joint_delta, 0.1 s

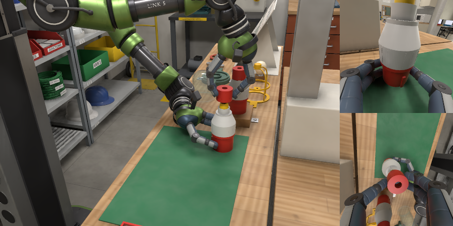R joints -27 34 63 -5 -69 -170, 626 51 167, -20 -6 -98, -93 -29 21, 32, tips 0 -25 145, 12 24 146, -12 24 146. L joints -4 14 36 101 -60 -31, 617 51 24, 89 -37 -26, -38 -93 0, 49, tips 0 33 146, 12 -33 146, -12 -33 146. Torso joints 828. Camera 789 -666 492, -36 81 -46, 92 38 -5

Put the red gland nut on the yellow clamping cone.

R502501471500528500485t500512497i500491498m500490498 L500501497501500497486t500476493i500520495m500518496
